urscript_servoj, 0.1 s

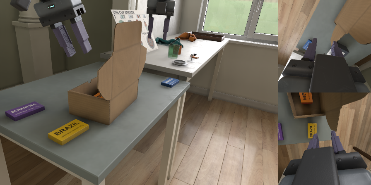R joints -47 51 -45 128 19 -41 -59, 72 -166 243, 25 27 -93, 92 22 31, 38. L joints -45 25 -19 130 -21 -79 -12, 127 180 254, 0 -2 -100, -89 -45 1, 45. Torso joints 686. Base. Camera 453 -542 357, -43 81 -39, 87 50 8
servoj([-0.8281, 0.8872, -0.7844, 2.2294, 0.3275, -0.7070, -1.0215]) # right
rq_move(152) # right
servoj([-0.7798, 0.4278, -0.3230, 2.2640, -0.3738, -1.3776, -0.2127]) # left
rq_move(134) # left
set_torso([0.686])
set_base([0.000, 0.000, 0.0000])

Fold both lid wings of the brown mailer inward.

servoj([-0.7138, 0.7004, -0.6505, 2.2318, 0.0033, -1.1148, -0.8392]) # right
rq_move(144) # right
servoj([-0.7220, 0.6494, -0.5263, 2.2408, -0.2995, -1.2659, -0.2131]) # left
rq_move(145) # left
set_base([0.000, 0.000, -0.0001])
